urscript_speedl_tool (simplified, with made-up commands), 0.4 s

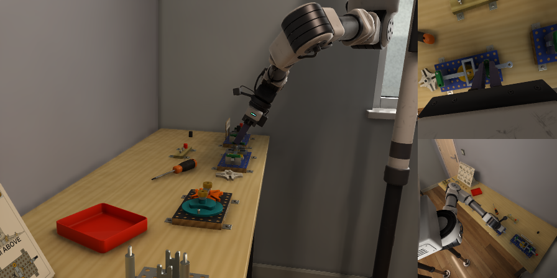R 105 289 1238, -45 89 8, 19 1 98, 10. Base. Camera 350, 1 23 97, 100 -3 0

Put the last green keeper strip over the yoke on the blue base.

speedl(in_tool([-0.002, 0.000, 0.002, 0.00, 0.00, 0.00]), a=5)
rq_move(254)
set_base([0.000, 0.000, 0.000])
